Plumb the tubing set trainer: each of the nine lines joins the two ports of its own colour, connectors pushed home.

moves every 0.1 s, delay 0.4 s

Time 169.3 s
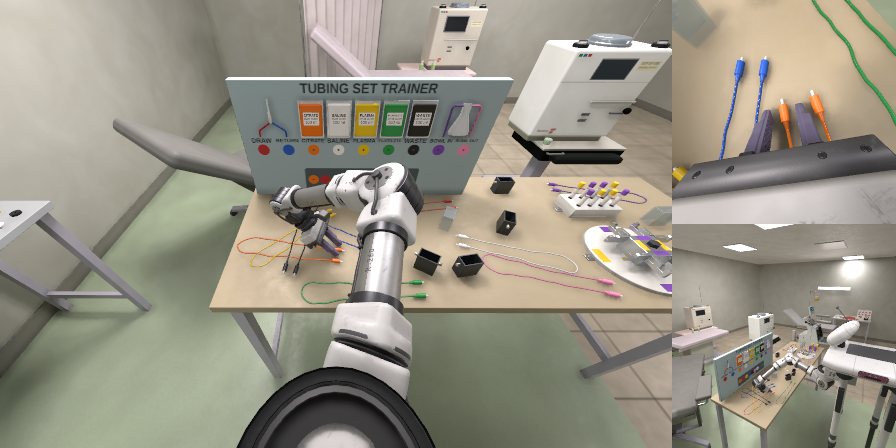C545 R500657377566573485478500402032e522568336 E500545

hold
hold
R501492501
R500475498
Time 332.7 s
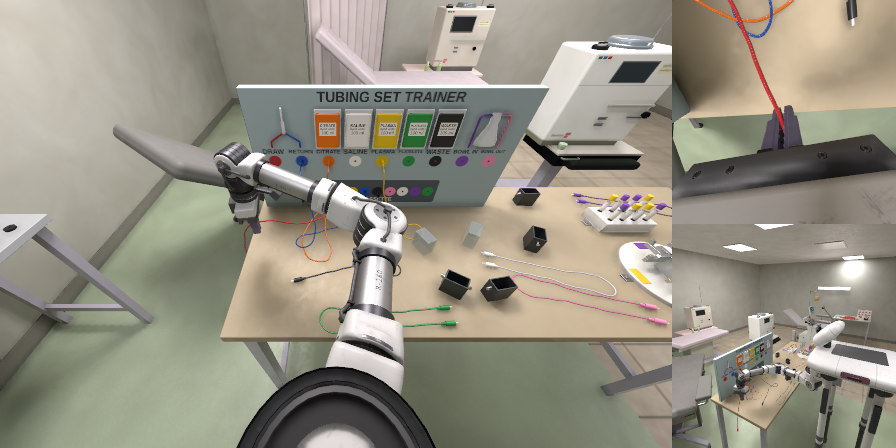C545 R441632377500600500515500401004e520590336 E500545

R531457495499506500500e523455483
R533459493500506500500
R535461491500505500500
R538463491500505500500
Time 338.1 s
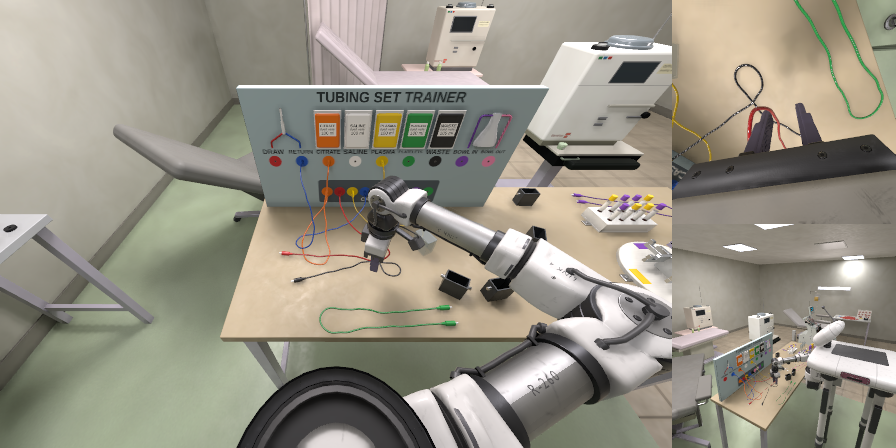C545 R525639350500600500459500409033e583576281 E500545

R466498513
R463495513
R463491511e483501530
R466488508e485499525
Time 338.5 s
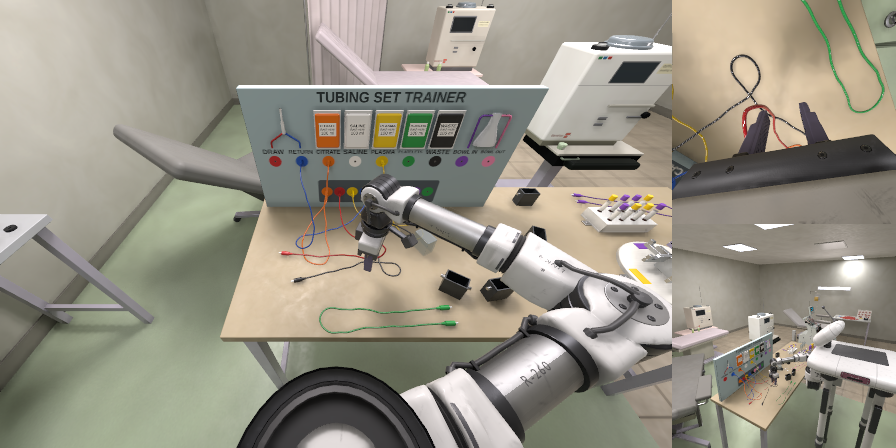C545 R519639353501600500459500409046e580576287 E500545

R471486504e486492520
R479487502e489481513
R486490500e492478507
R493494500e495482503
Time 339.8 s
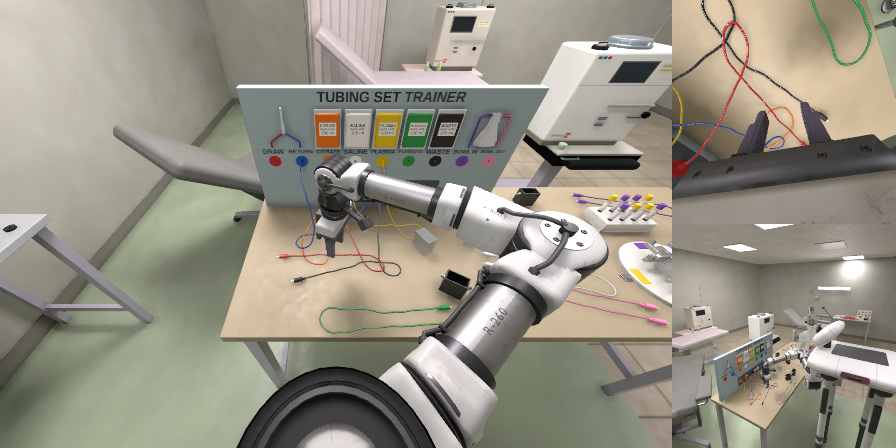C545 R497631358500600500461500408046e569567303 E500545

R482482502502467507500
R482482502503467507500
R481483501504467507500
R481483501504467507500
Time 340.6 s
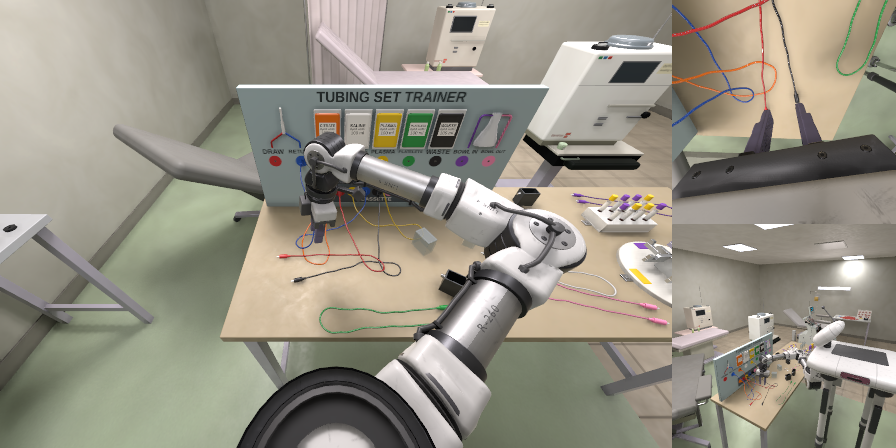C545 R483618359484599499538506408033e566570308 E500545

R488488501504484503500
R491491500503490502500
R495495501
R499499500
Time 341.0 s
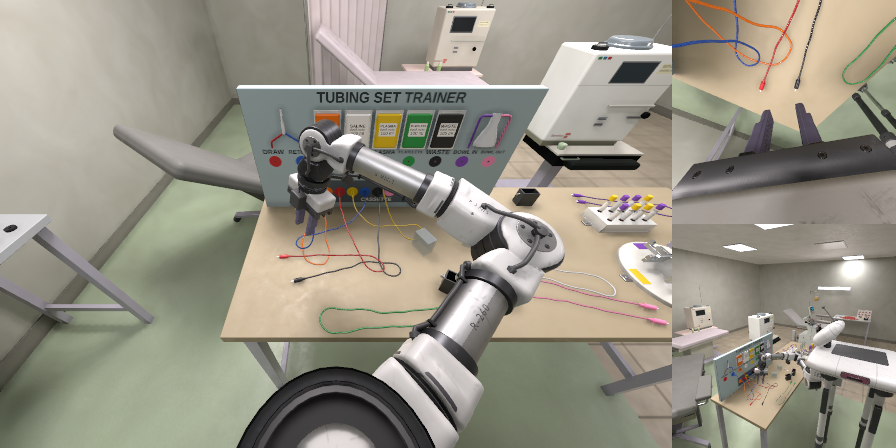C545 R477612359476597499569516429033e564574310 E500545

hold
hold
B499499500
B492494501
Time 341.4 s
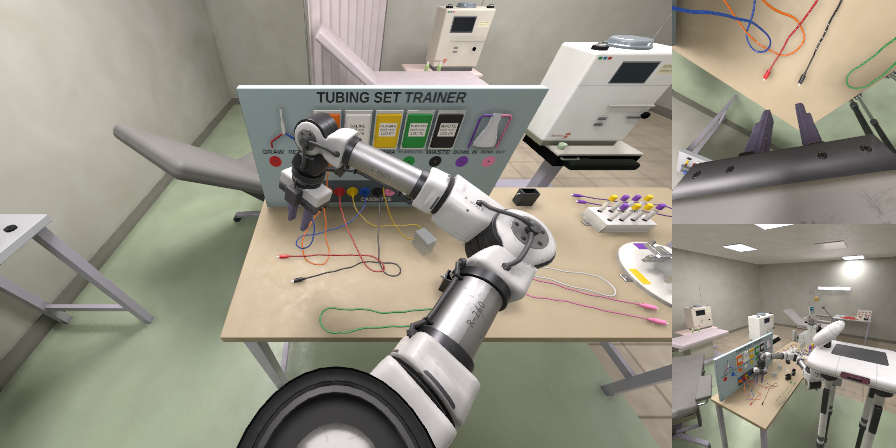C545 R474609360474597499575519436033e563573312 E500545

R500500500 B479486501
B466477502
B458472503
B458472503
B466477503
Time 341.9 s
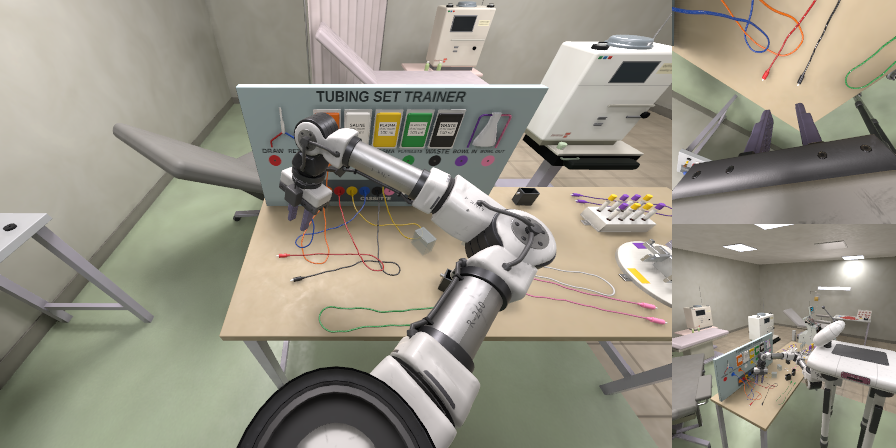C546 R475610359474597499574519436033e563573312 E500545

B480486502
hold
hold
hold
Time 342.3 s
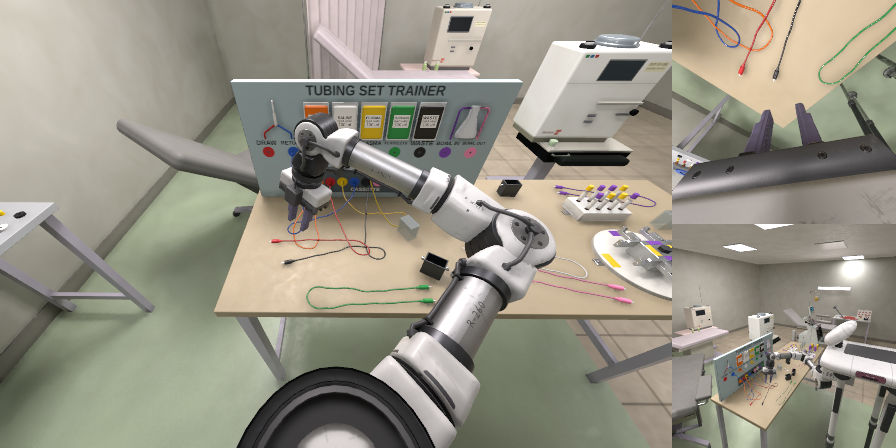C545 R474609360474597499574520436033e562574314 E500545

hold
hold
hold
hold
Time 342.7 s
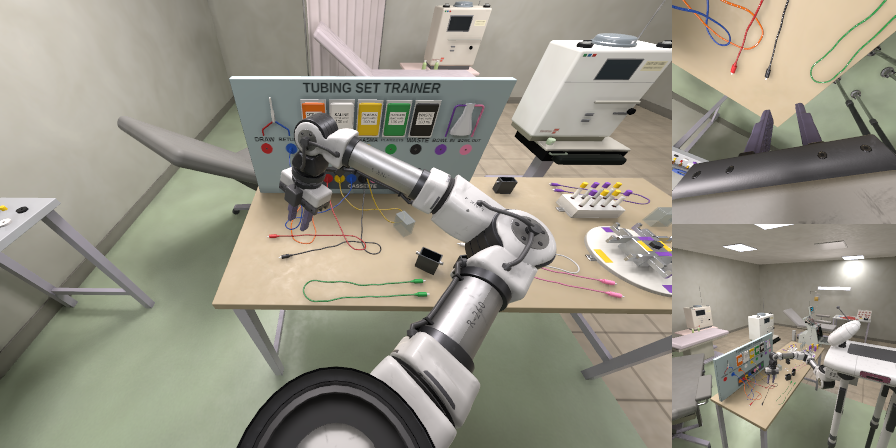C545 R475610359474597499574519436033e563573311 E500545

hold
hold
R493507501502494501500
R486514502504487503500
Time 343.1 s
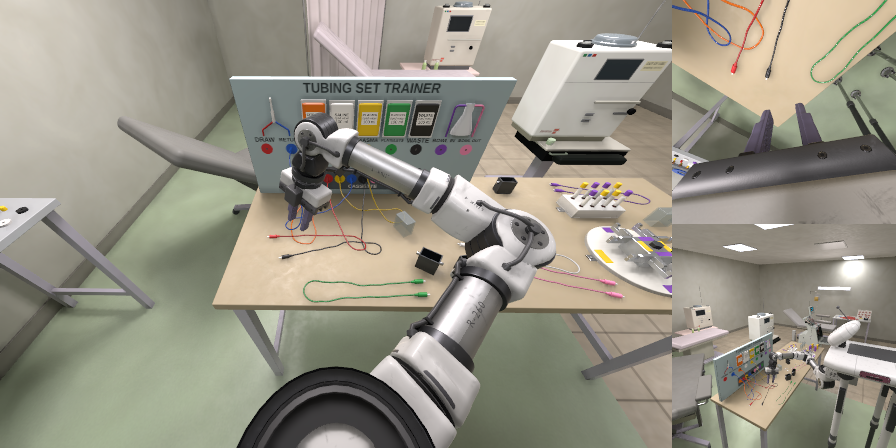C545 R474609360474597499574519436033e563573311 E500545

R482518502506479505500
R482517503508474506500
R483517503510470507500
R484516504510470507500
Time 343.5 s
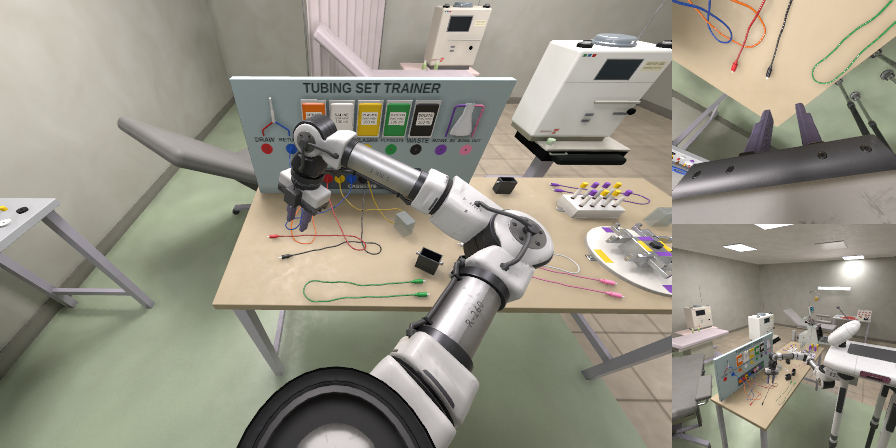C545 R473611360473596499577521440033e563574312 E500545

R484516506511470507500
R485516508512470507500
R486517509513470507500
R488516510514471507500
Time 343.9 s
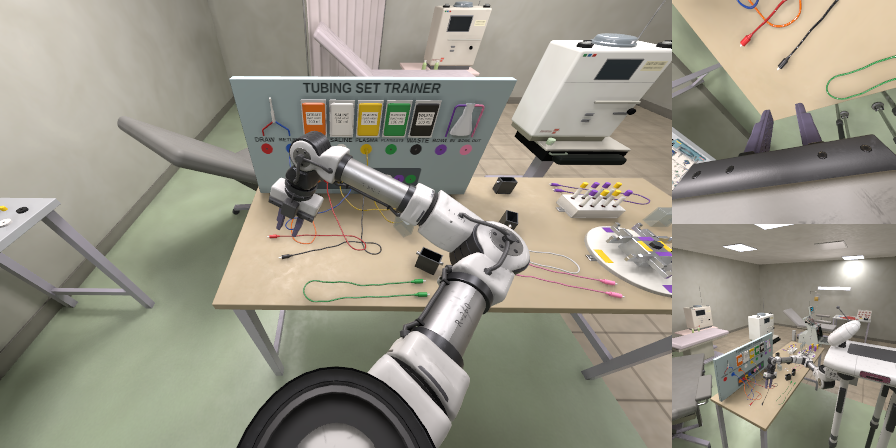C545 R466618361465594499591533475033e561582314 E500545

R489516512515471507500
R490516514515472507500
R491515515516472508500
R492514516516472508500
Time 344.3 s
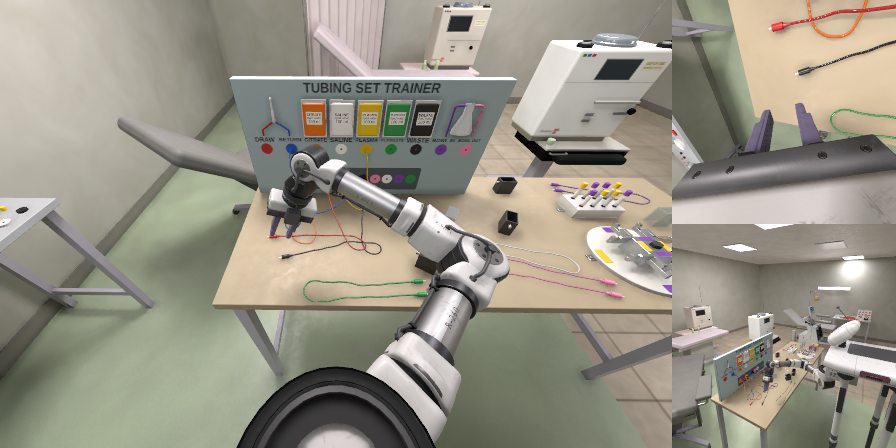C545 R460625364457590498588542520033e558592316 E500545

R493513517517472507500
R494513517518473507500
R495512518519474507500
R497512519519474507500
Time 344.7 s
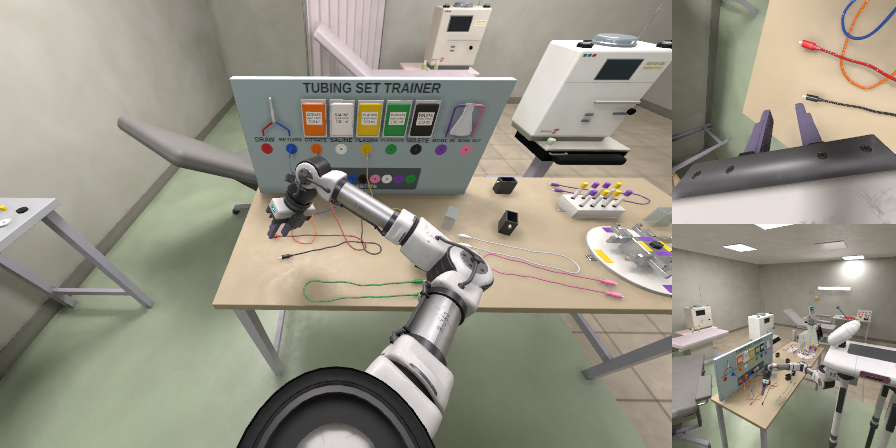C545 R455632370447585499564541565033e555602316 E500545

R497511520520474507500
R498511521520475507500
R498512522518479506500
R499513525514484505500
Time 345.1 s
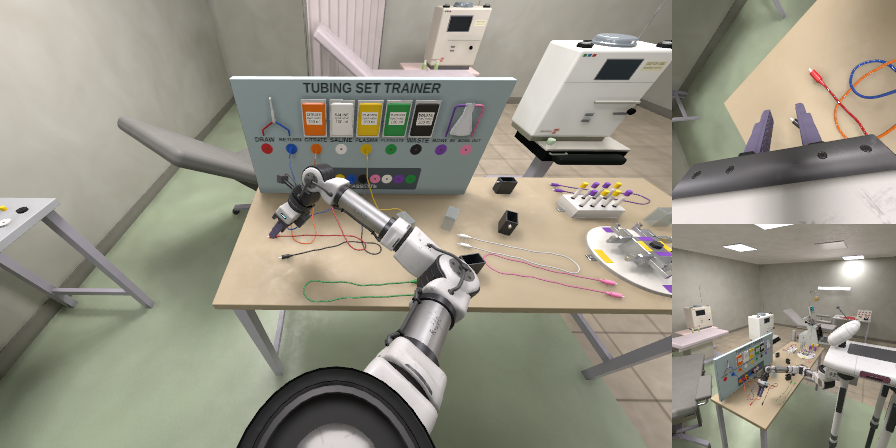C545 R454636377441581499536528589033e552607316 E500545

R500513524509490503500
R500511520
R500507512
hold
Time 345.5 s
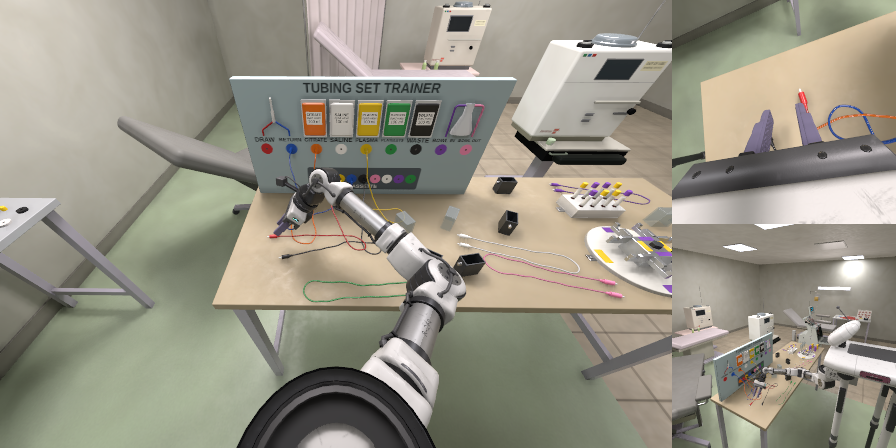C545 R453641385435576499504505600033e548612317 E500545

hold
hold
hold
R492507500
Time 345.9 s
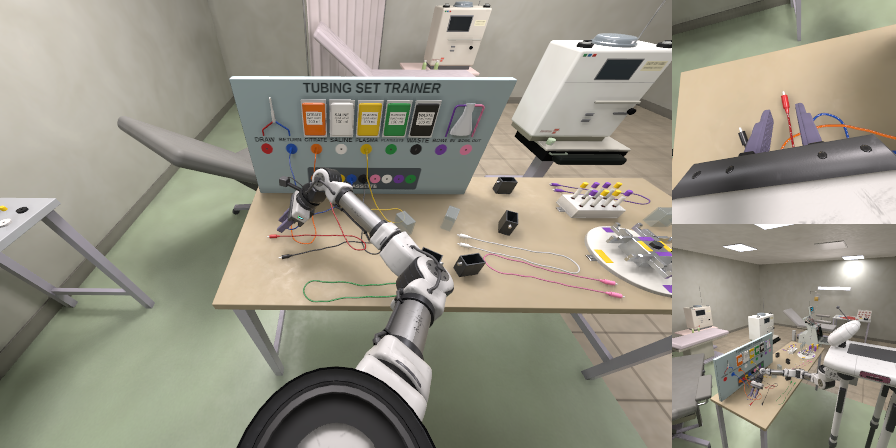C545 R453645392433574499498500600033e544613320 E500545

R484515500
R480524499
R483527500
R489524500
R495518500
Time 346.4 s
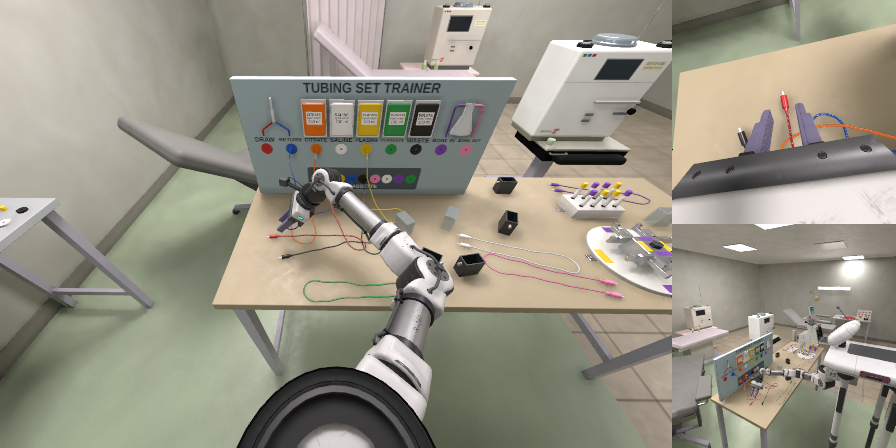C545 R452646392433575499498500600033e543614320 E500545

R499510500
R500503501500499500500
R500501500
R500501500500500500500
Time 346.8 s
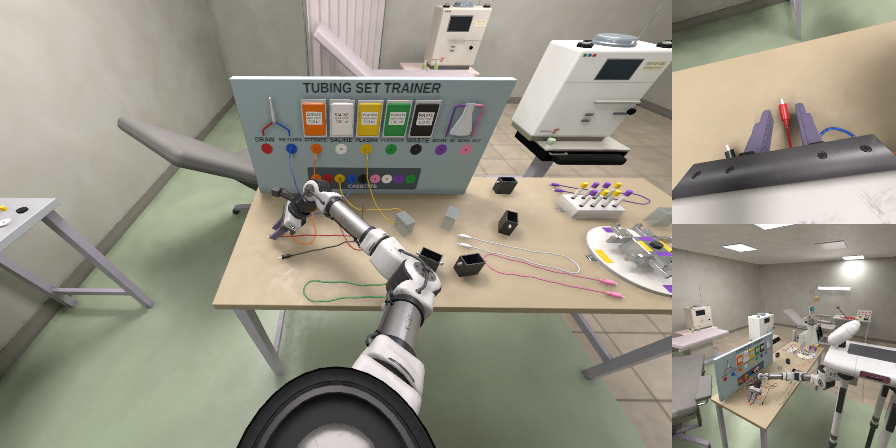C545 R445656392433575499498500600033e539618321 E500545

hold
hold
R500501500500500500468
hold
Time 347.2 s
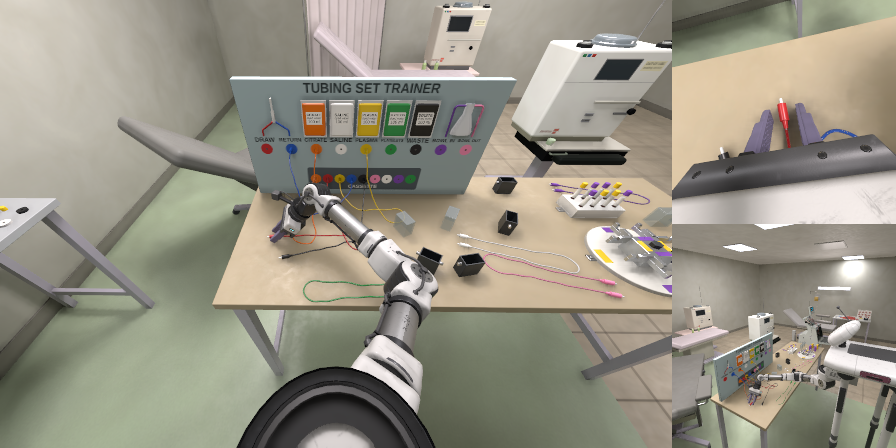C545 R445658392433574498497500600033e538619321 E500545

hold
hold
hold
hold
R500501501
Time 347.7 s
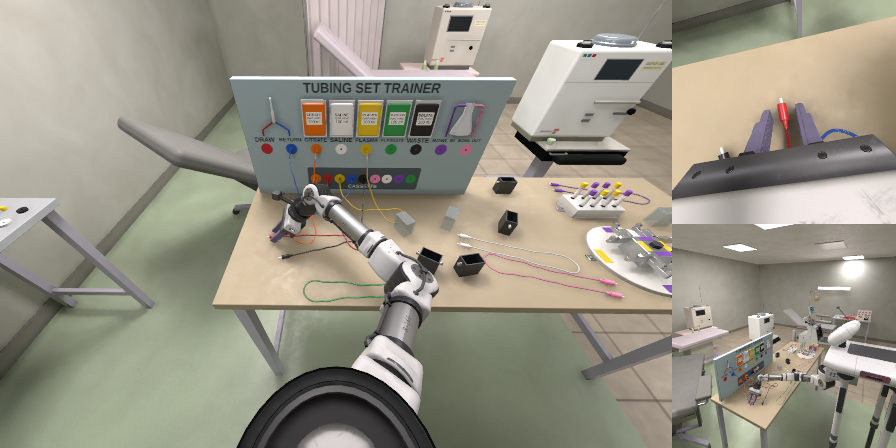C545 R445658392433574498497500600023e538619321 E500545

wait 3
R500486500
R500470500
R499452500499504498500e505478508
R498444500498508496500e505471510
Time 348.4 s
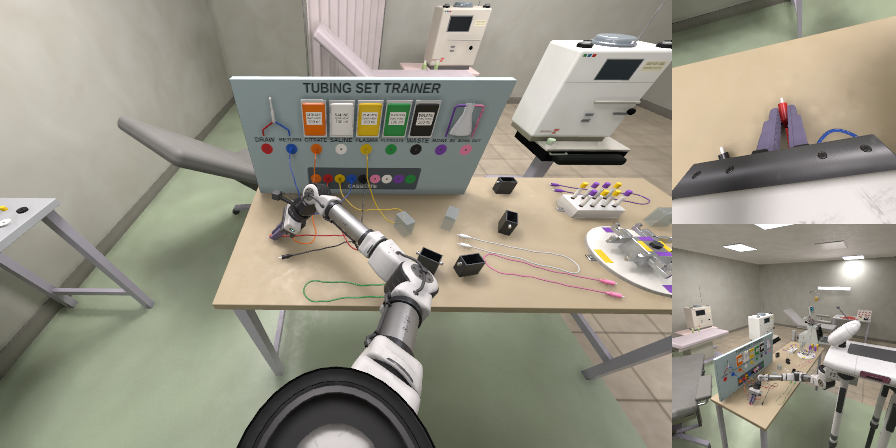C545 R445658392433574498497500600012e538619321 E500545

R497438500497514493500e506462511
R497437501496519492500e505455512
R497437501496523491500e502451512
R497437501497524492500e497450512
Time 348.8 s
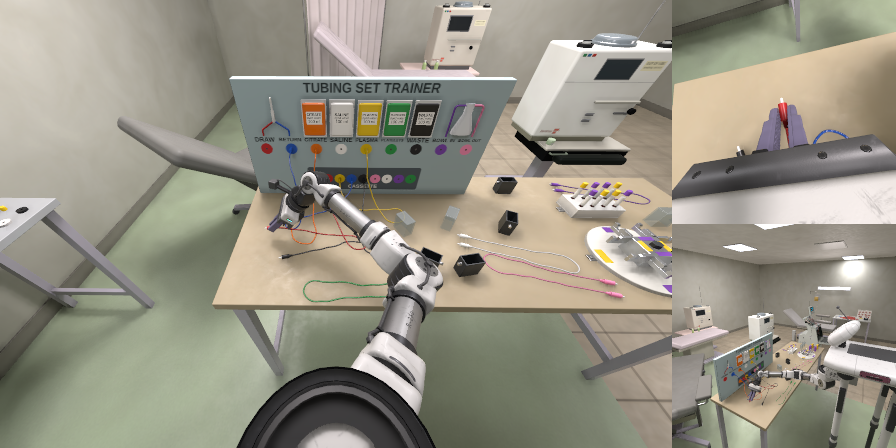C545 R445645392434575500501501600012e539614322 E500545

R495437501498525493500
R495437501499525494500
R496437502500526495500
R495436503502526496500
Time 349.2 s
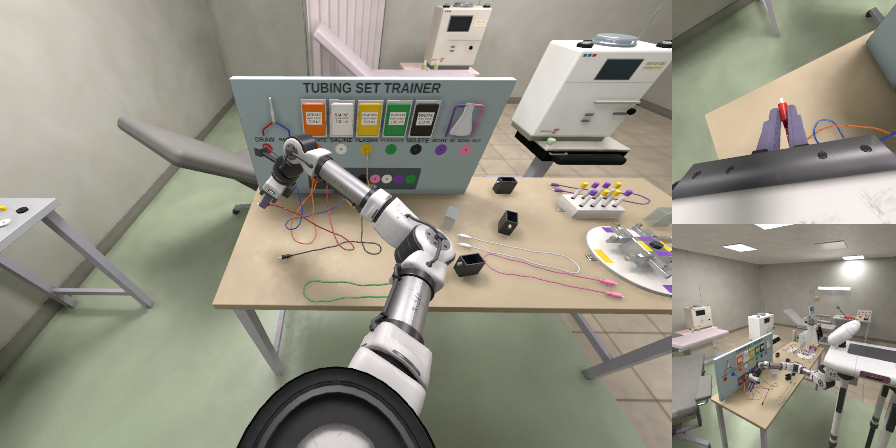C545 R444619393445583512528504596012e541597327 E500545

R494437509506526498500
R492443517509525499500
R492472531507525500500
R491506543503526501500
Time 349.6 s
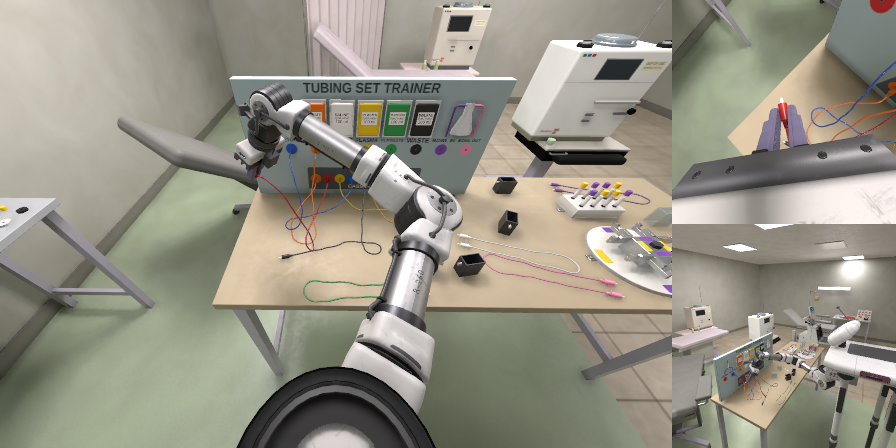C545 R442590394461587531563501577012e537570330 E500545

R493535548501526503500e469511513
R495547546503525503500e473521513
R497552543506524504500e478524511
R498551543508523504500
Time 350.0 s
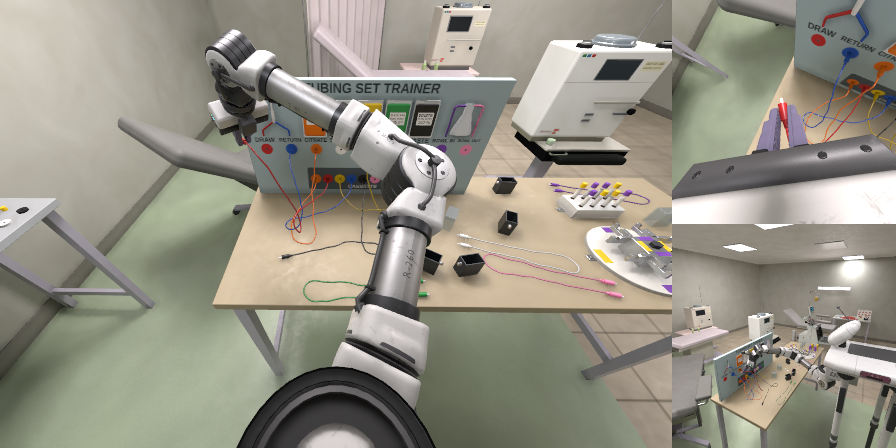C545 R439576403474584548584494554012e529558331 E500545

R499547543508521504500
R499541542507517504500
R500529539505510503500
R501519535503505501500
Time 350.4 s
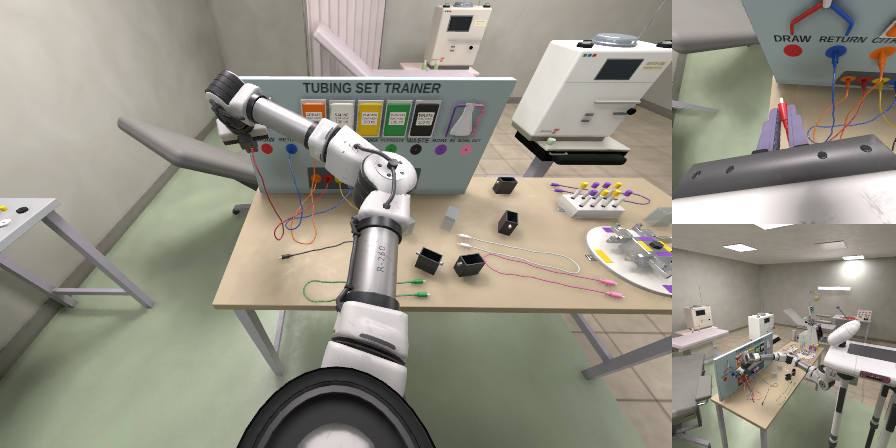C545 R437594420489580559597497522012e518563336 E500545

R501509529
R500505522501500500500
R501503512
hold
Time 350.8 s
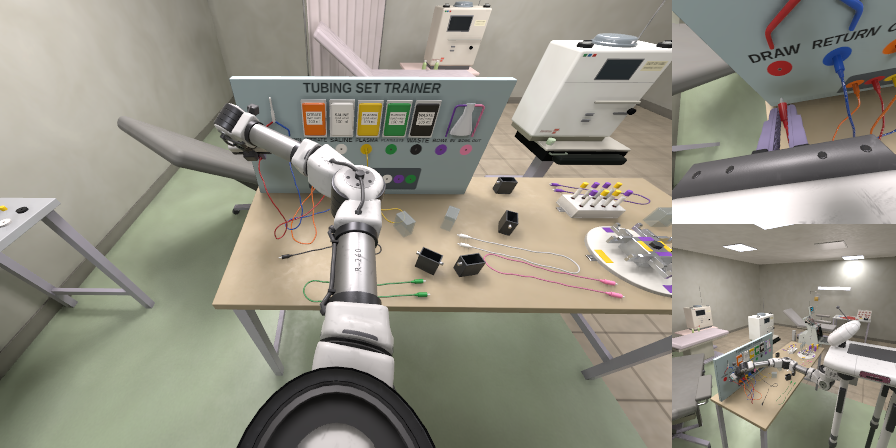C545 R437608436499575566600500502012e507571339 E500545

hold
R500501500
hold
hold
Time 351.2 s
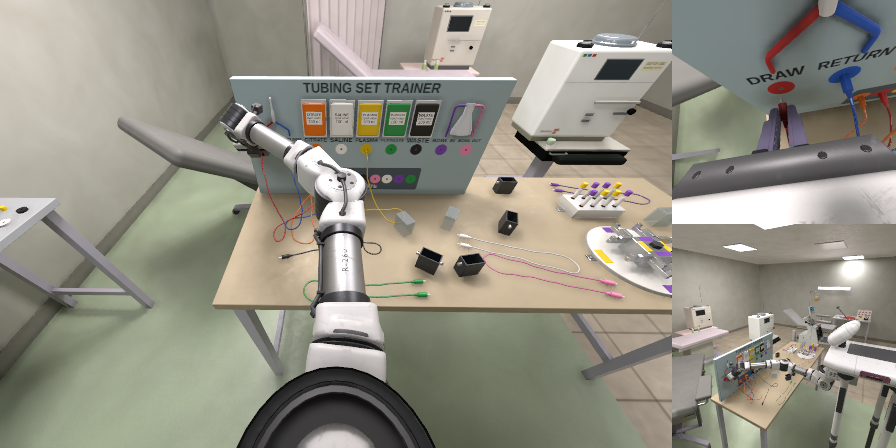C545 R437609444499574567600500501012e500573339 E500545

hold
R500500504500502500500
R500501509500504500500
R500501510500504500500
R500500507
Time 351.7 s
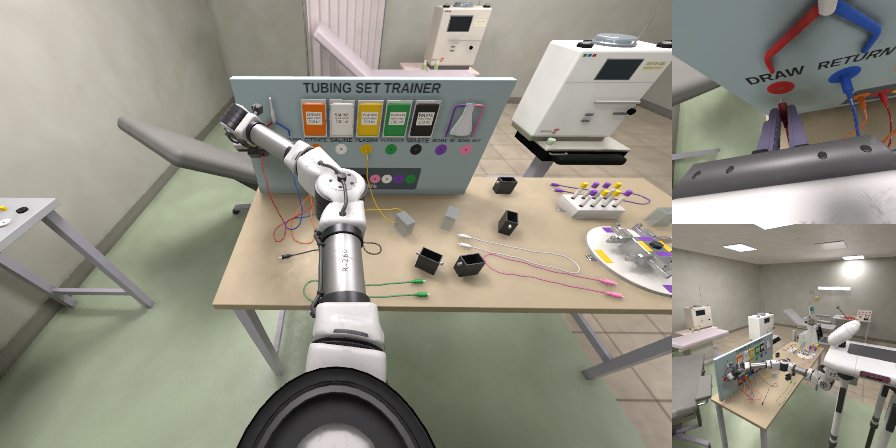C545 R437610444499574567600500501012e500573339 E500545

R500499505
R500499505
R500500506
R500500507
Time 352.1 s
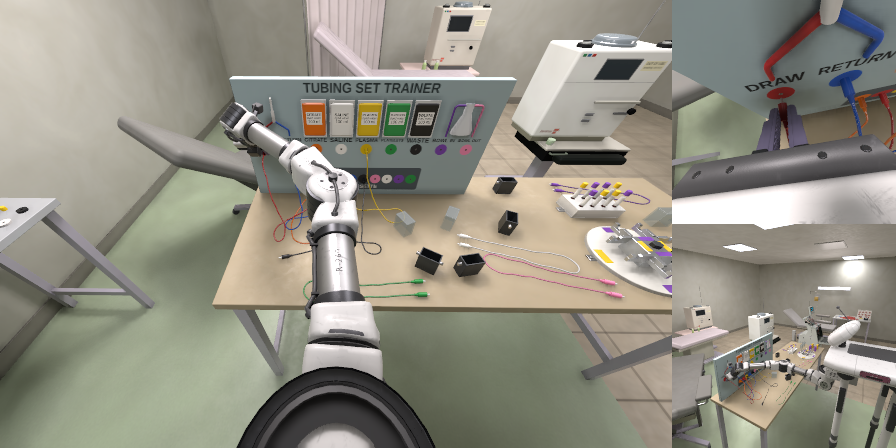C545 R437610447502574567600500497012e496573339 E500545

R500501507
R500501508
R500501508
R500501508
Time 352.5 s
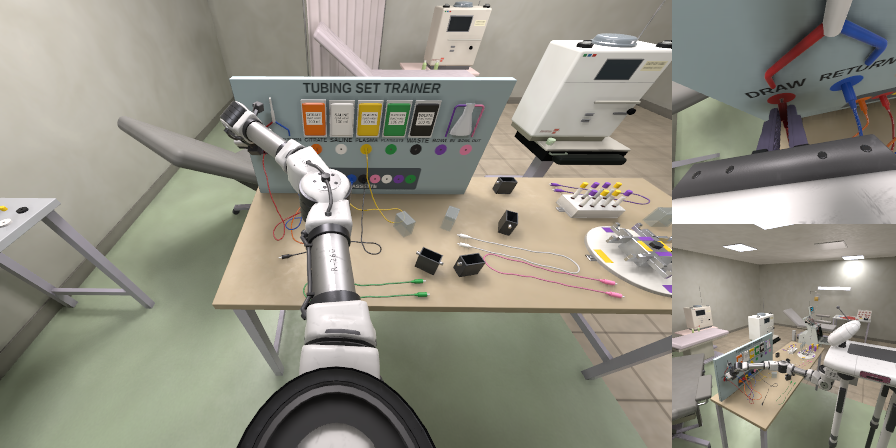C545 R437610449502575566600500497012e492573339 E500545

hold
hold
R500501509
R500501511
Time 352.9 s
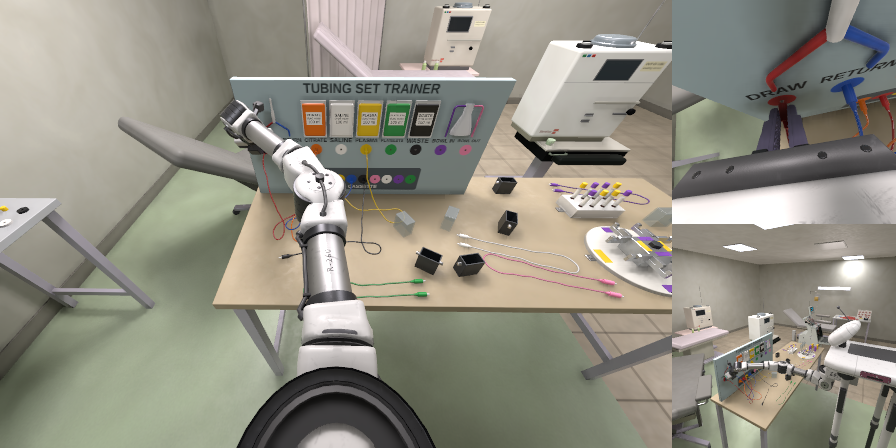C545 R437610449503575566600499497012e490573339 E500545

R500501512
R500502514503499501500
R500502515
R500502513
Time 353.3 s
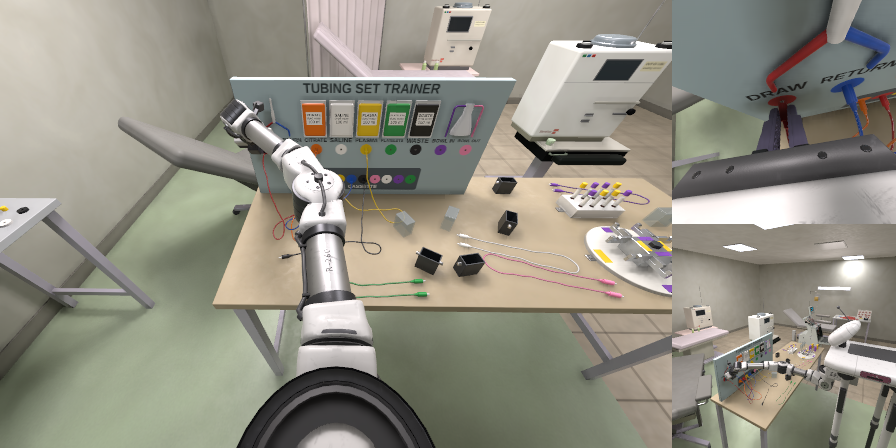C545 R437610449503576565600499496012e490573339 E500545

hold
hold
R500501508
R500500504
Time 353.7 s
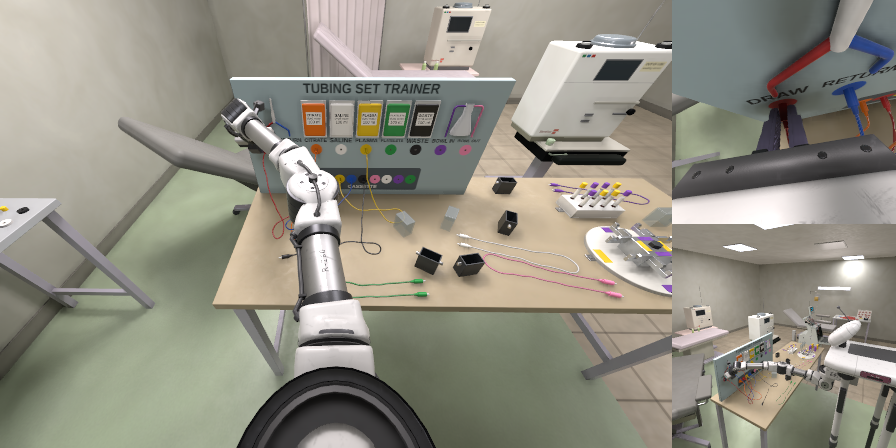C545 R437610451502576565600500497012e487573339 E500545

R500500501
R500499499
R500499499
hold
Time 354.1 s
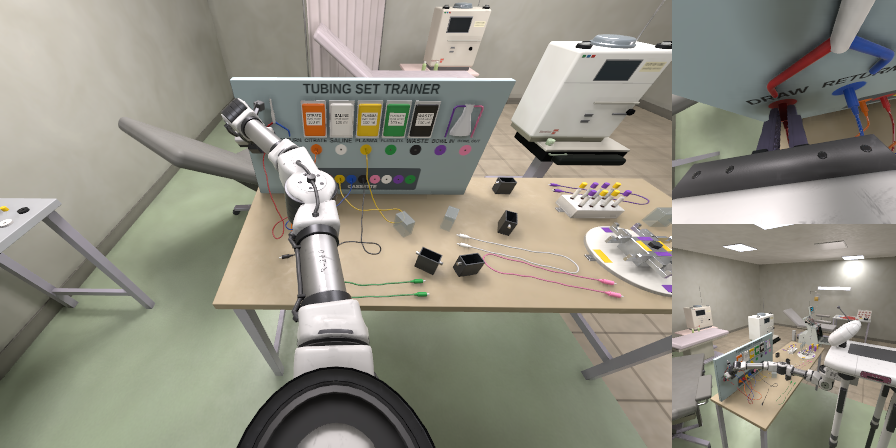C545 R437610451502576565600500497012e488573339 E500545

hold
R500499499500500500521
hold
hold
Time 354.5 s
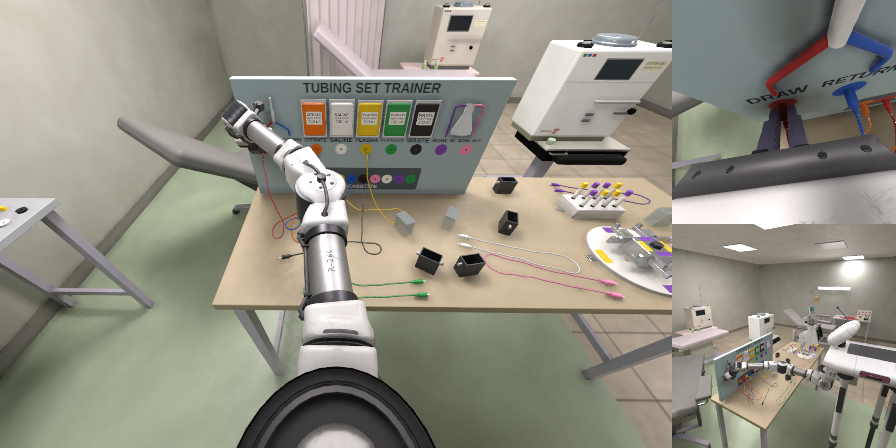C545 R437610450502574567600500497012e491573339 E500545

hold
hold
hold
R502495495
R505486486
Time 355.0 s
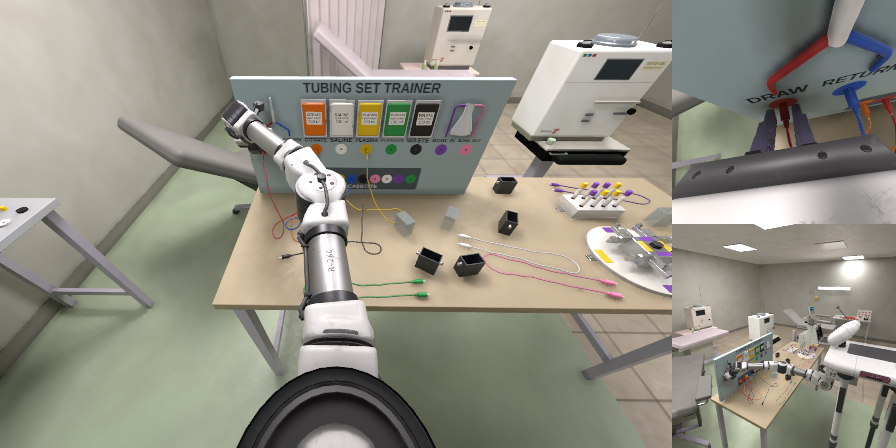C545 R437610450502574567600500497033e492573339 E500545

R515481476499499499500
R529484466498496499500
R541491460497492499500
R546495457495488498500
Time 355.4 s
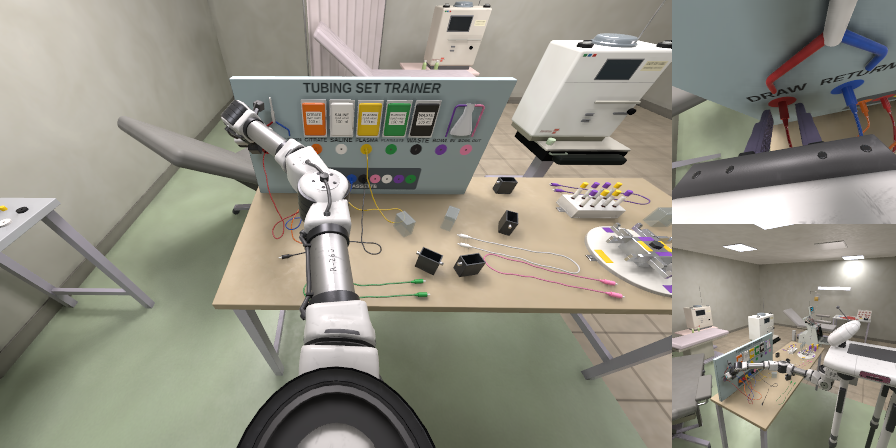C545 R438609448502574567600500497033e493573339 E500545

R547499457494486498500
R547500458494485498500
R548502458495485498500
R548502458495484499500
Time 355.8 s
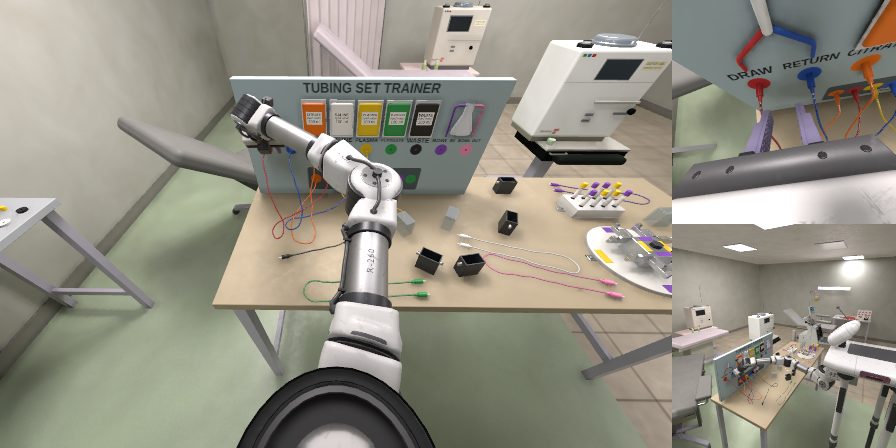C545 R450603435498576565600499504033e514569337 E500545

R548503458495484499500
R548502459496484499500
R548501459496484500500
R548501458497484500500
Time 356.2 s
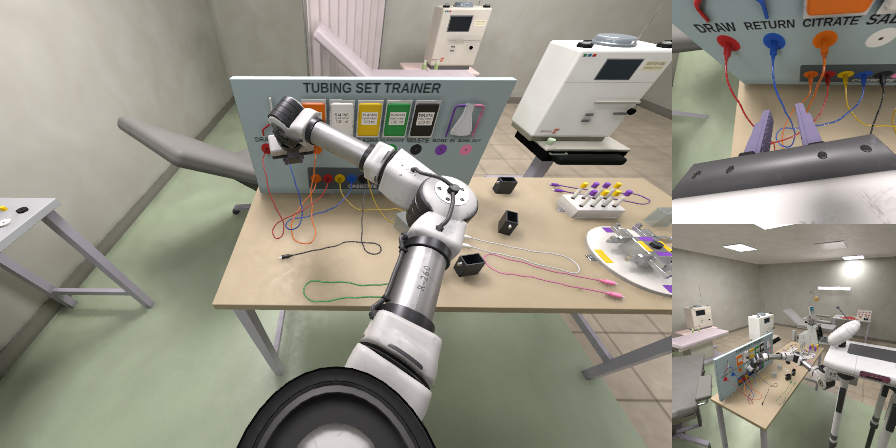C545 R471602416486580558596498527033e547570324 E500545

R545501461498485500500
R540501465498487501500e530519461
R532500472498491501500
R525501480499495500500
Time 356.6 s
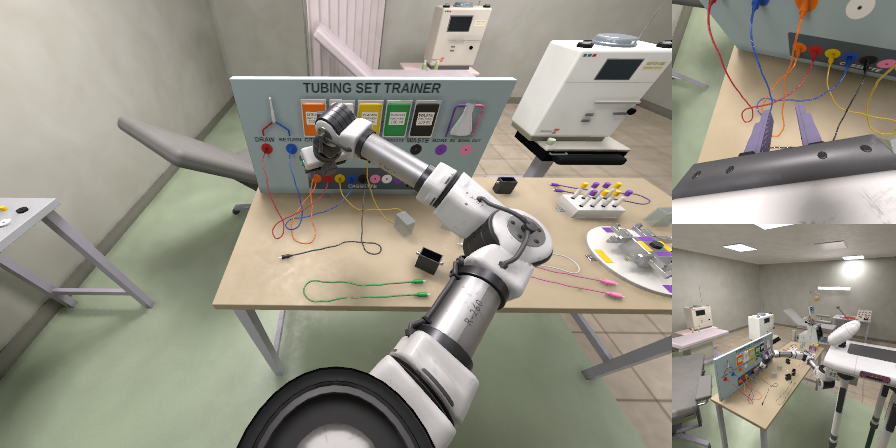C545 R488602401476583551589499545033e562574312 E500545

R515501488
R507501494500499500500
R502500499
hold
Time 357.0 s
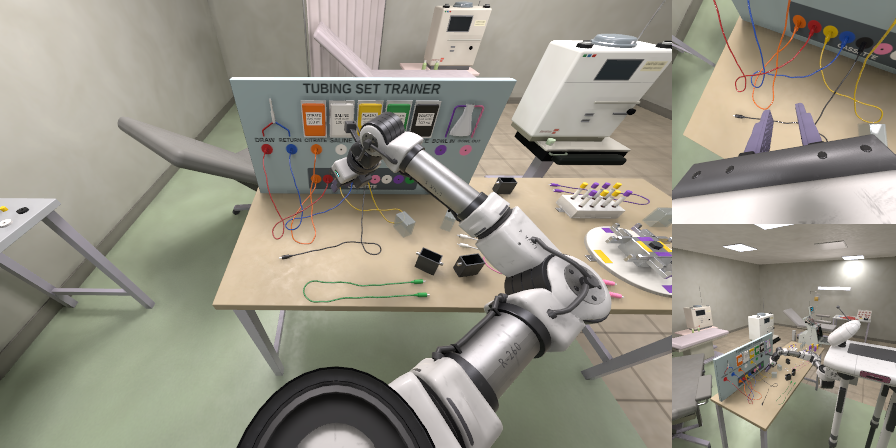C545 R503603387468583545581500559033e576581294 E500545

hold
hold
B502496500
B506489500
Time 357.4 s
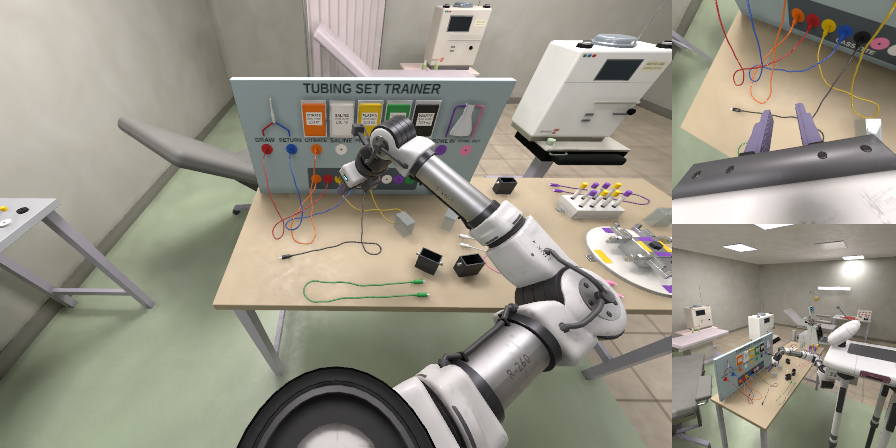C545 R505603386467583545581500559033e578582292 E500545

B511480500
B515472500
B518465499
B520461499
B522459499
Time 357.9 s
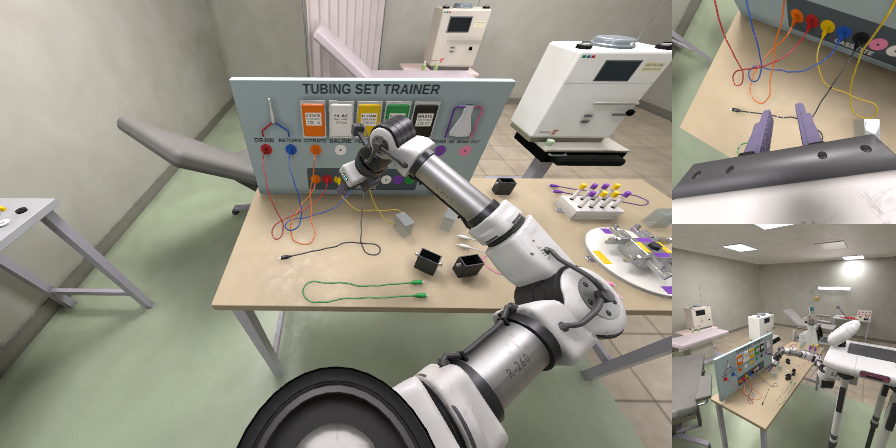C545 R505603386467583545581500559033e579582293 E500545

B522459500
B521461500
B519464500
B516469500
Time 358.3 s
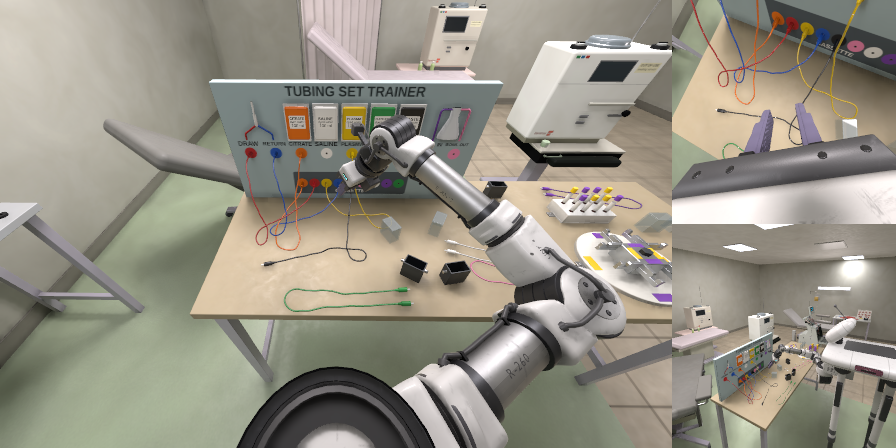C545 R505603386467583545581500559033e578582292 E500545

B513476500
B508485500
B504493499
hold
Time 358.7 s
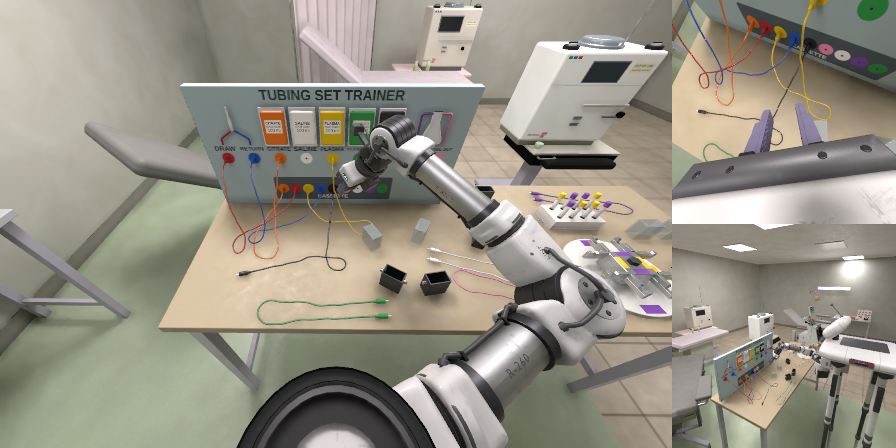C545 R505603386467583545581500559033e579582293 E500545

hold
hold
hold
hold
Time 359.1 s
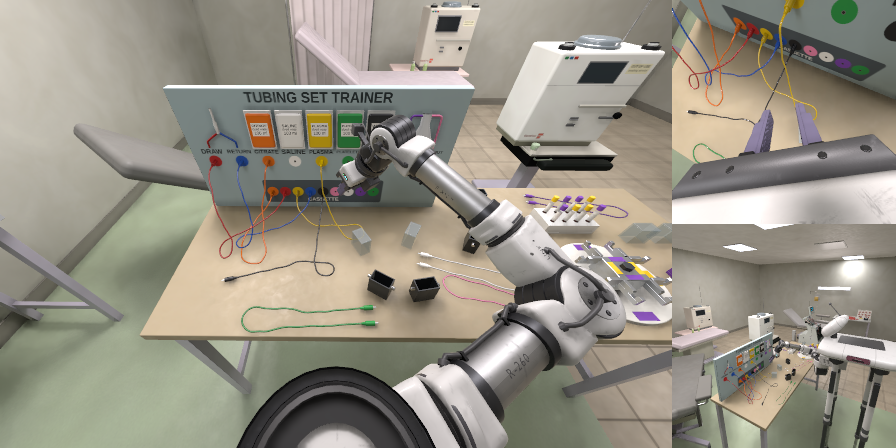C545 R505603386467583545581500559033e577582292 E500545

R513506496500498500500
R527513491500496500500
R542520485500492501500
R549524482500487502500
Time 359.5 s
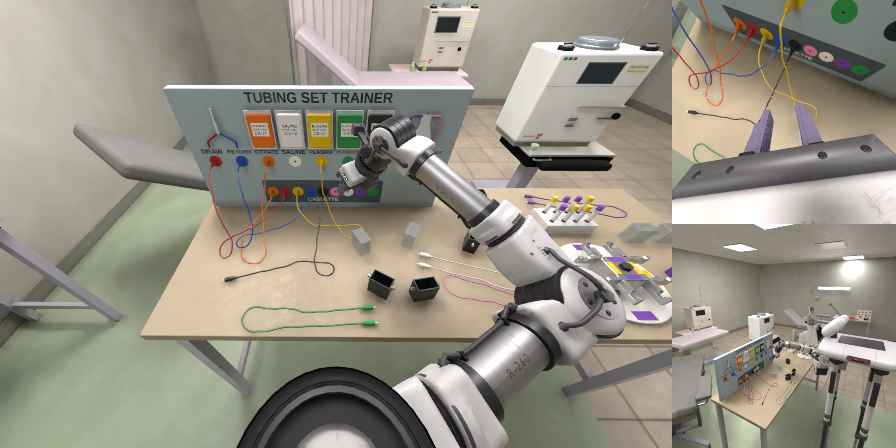C545 R505603386467583545581500559033e577582292 E500545

R554526481500484502500
R555527480500483503500
R555526480501483503500
R556526480501484503500
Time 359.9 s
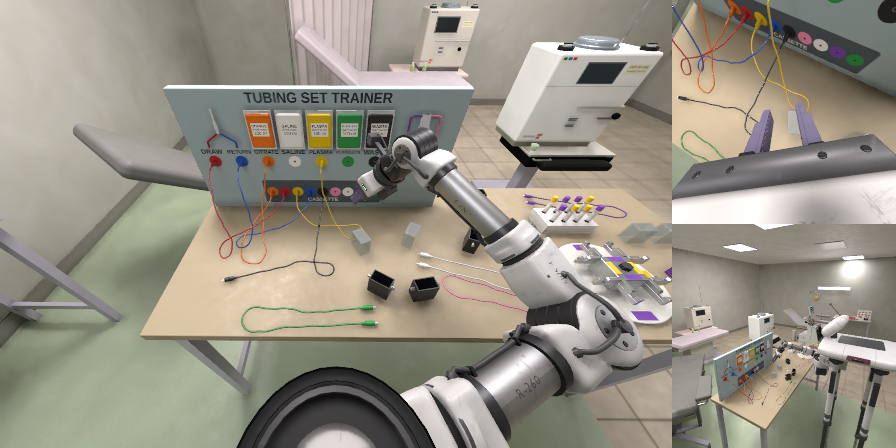C545 R517609382463583542576500565033e581587285 E500545

R556526480502484503500
R555527481503484503500
R554528481503484504500
R552530482503485504500
